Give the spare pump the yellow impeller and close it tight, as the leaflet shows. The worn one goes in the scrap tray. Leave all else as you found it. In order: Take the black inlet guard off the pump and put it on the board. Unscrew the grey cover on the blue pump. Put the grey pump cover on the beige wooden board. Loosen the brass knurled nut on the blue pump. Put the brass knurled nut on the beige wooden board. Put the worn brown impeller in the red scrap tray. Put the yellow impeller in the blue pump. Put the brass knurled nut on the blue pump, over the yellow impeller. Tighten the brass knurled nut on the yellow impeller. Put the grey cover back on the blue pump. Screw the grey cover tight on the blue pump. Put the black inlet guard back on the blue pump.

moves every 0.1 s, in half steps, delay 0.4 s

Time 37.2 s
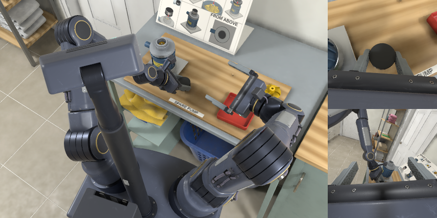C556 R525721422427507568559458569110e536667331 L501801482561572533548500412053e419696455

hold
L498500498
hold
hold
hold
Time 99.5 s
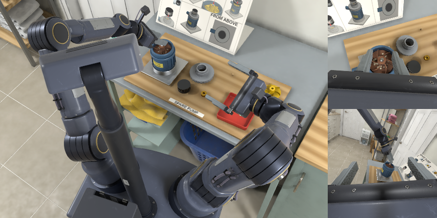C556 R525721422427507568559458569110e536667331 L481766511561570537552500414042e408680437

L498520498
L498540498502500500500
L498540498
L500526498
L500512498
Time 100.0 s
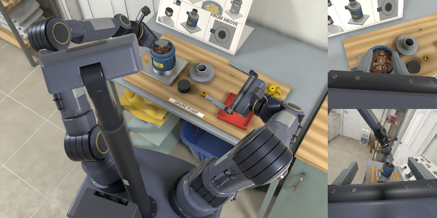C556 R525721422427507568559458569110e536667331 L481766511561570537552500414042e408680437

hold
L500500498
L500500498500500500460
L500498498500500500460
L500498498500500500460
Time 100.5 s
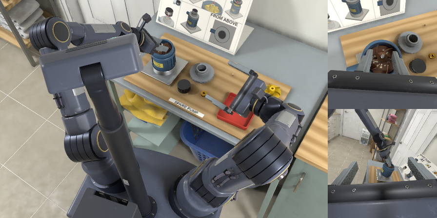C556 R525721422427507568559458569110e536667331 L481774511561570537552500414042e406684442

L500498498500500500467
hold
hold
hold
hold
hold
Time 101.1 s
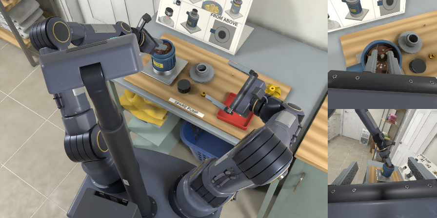C556 R525721422427507568559458569110e536667331 L481774511561570537552500414021e406684442

hold
L500474498
L500450498e503478475
L501440496e504474469
L506446491e508476470
L528462474500506500500e514480479
L552480453500512500500
L571492437500516500500
L578498432500516500500
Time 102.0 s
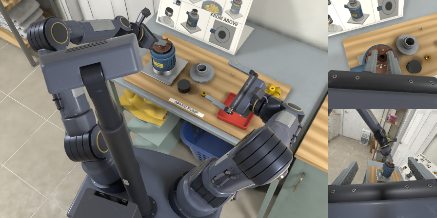C556 R525721422427507568559458569110e536667331 L481766511561570537552500414021e407680437

L584498427500518498500
L581498425500518500500
L581498425500518500500
L580500427500518500500
L580498429502516500500
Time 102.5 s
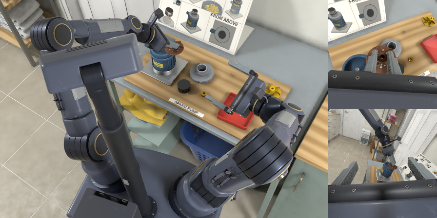C556 R525721422427507568559458569110e536666331 L496761498565570530542500409021e412676433

L582498427502518498500
L578500428500518498500
L580506427500518500500
L578520430500520500500
L572536431500522500500
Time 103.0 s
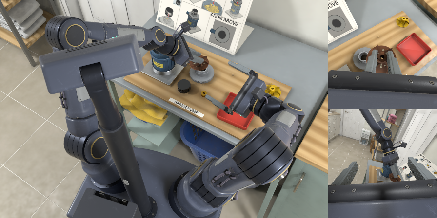C556 R525721422427507568559458569110e536666331 L519761477569570519526501403021e424675432

L560558441500522500500
L546574454500522498500
L529590470500522498500
L511588486500518498500
L502576491500512498500
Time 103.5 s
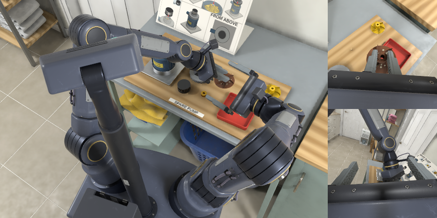C556 R525721422427507568560458569110e536666331 L540766457571570506508500400021e439678434

L497556496500508500500
L498528498
L498506498500502500500
hold
hold
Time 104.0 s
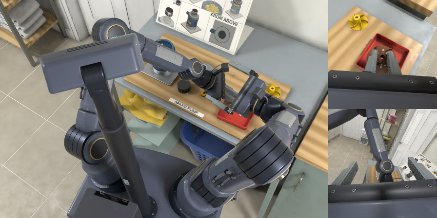C556 R525721422427507568560458569110e536666331 L548788450571570493490500400021e447696450

hold
hold
L496498499
L496498501
hold
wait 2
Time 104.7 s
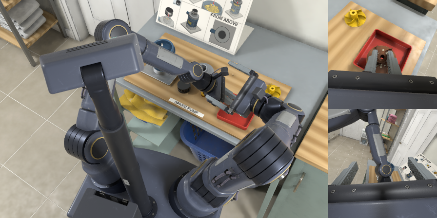C556 R525721422427507568560458569110e536666331 L547792450571570491488500401021e447699453

L514508487
L529518480
L522528486
L505532495502500500500
L498528498
L498518498
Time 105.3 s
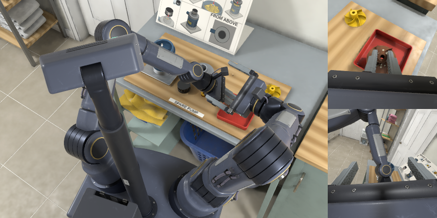C556 R525721422427507568559458569110e536666331 L548793449571570491488500401021e448700453

L498510498
L498504498500500500523
hold
hold
hold
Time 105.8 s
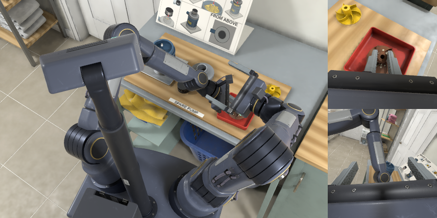C556 R525721422427507568560458569110e536666331 L552801447571570491488501401021e453706455

hold
hold
hold
hold
L498472500
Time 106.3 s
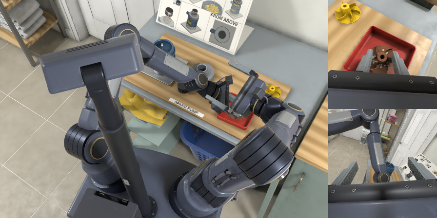C556 R525721422427507568560458569110e536666331 L551801447571570491488500401044e453706455

L503446504
L523440514500500498500e504466477
L545450530e521488482
L562474545500500498500
L571498551499500496500
L576506554
L575504553501498496500
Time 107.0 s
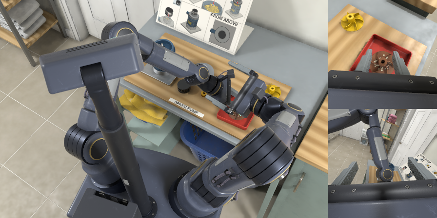C556 R525721422427507568559458569110e536666331 L554792449571569491488500401044e453700451

L571504549501498496500
L561504543499500496500
L548502536499500496500
L534500526
L517498513
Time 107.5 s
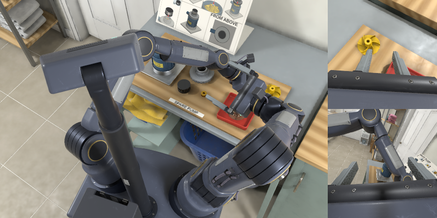C556 R525721422427507568560458569110e536666331 L574790463573568491488500401044e467710449

L504498501
hold
hold
L504518497
L509538496502500498500
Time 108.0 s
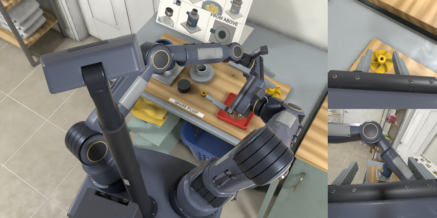C556 R525721422427507568560458569110e536666331 L586791471574566490488499401044e476721447

L507542497
L502530500
L498524498
L496518499
L496510499
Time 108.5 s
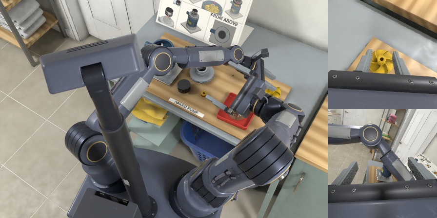C556 R525721422427507568560458569110e536666331 L588796470575566491488500401044e478725448

hold
hold
L498498498500500500460
L498498500500500500460
L498498498500500500460
